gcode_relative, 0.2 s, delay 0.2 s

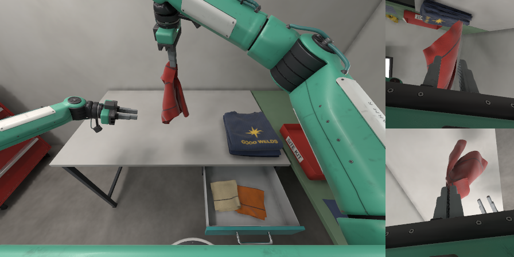R 661 72 1276, 25 1 -97, -96 16 -24, 2. L 628 263 1063, 24 -91 -34, 97 25 0, 29. Base. Head 0 45. Camera 137 3 1469, 70 0 -71, 0 -100 0

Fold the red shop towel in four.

T1 G91 G1 X0.2 Y0.3 Z0.4 A-0.9 B0.1 C3.9 S0.0
T2 G91 G1 X-0.4 Y0.1 Z-2.5
